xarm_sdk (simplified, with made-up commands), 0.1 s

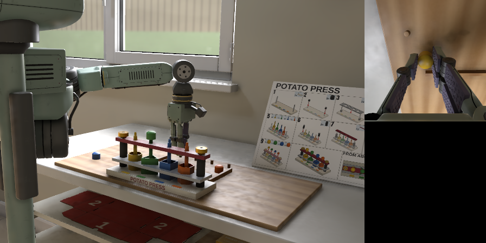R 737 48 853, 0 0 -100, -100 -9 0, 24. Base. Camera -202 -748 1184, 75 63 -19, 65 -76 3
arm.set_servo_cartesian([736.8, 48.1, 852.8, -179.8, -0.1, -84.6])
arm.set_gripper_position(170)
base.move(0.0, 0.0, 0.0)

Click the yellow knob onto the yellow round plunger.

arm.set_servo_cartesian([707.8, 50.0, 881.8, -179.9, -0.1, -84.6])
arm.set_gripper_position(98)
base.move(-0.1, 0.0, 0.0)
